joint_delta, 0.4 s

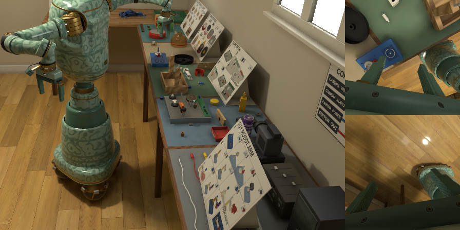R joints 107 132 -90 107 -137 123 -137, 127 -637 249, 1 1 -100, -94 35 0, 110. L joints 102 71 -92 108 129 -113 48, 437 376 259, 0 0 -100, -45 -89 0, 66. Torso joints 345. Base. Camera 853 -1943 982, -12 86 -50, 98 17 6

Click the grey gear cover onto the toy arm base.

R500498499498500499500500 L500498500499500499501500 B552439499
